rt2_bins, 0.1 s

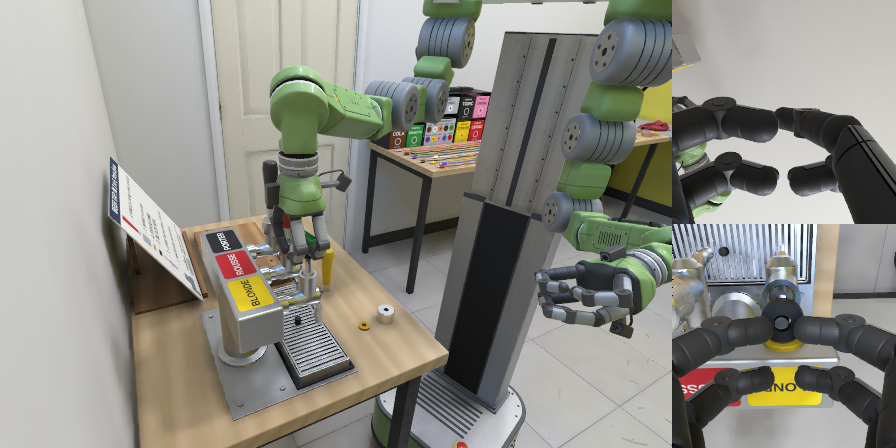R 657 -75 266, 0 0 -100, 29 96 0, 11, tips 19 -14 129, 18 14 129, -18 14 130, -18 -15 131. L 520 282 293, 92 -36 -16, 40 85 35, 0, tips 0 0 147, 18 -11 108, -18 -11 108, -18 11 108. Base. Camera 1010 352 605, -64 -62 -45, -71 70 4

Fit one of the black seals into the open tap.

0 128 128 124 128 128 128 228 128 128 128 128 128 128 128 128 128 128 128 128 128 128 128 128 128 128 255 128 128 128 128 128 128 128 128 128 128 128 128 128 128 128
